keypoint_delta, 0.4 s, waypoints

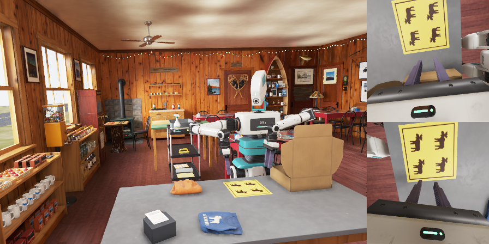R 283 552 1554, 12 99 2, -10 3 -99, 40. L 554 527 1578, -13 99 -1, -13 0 99, 40. Base. Camera 672, 0 13 99, 100 4 0

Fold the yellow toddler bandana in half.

R494503484491501502517498502 L465526490500500498500499499 B500500500
